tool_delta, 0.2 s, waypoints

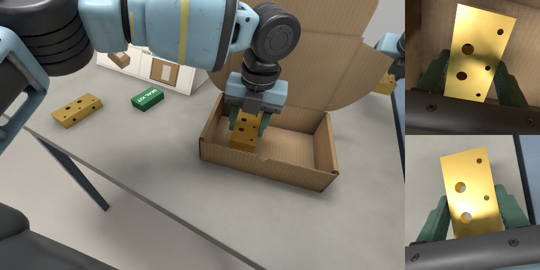R 475 273 474, 26 83 49, 88 0 -47, 55. L 102 322 324, -1 100 -1, 95 1 -31, 55. Base. Head 19 47. Camera 370, 0 73 68, 100 0 0

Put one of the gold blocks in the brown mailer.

R500500498500500500490 L500499523500500500490 B500500500 E499500
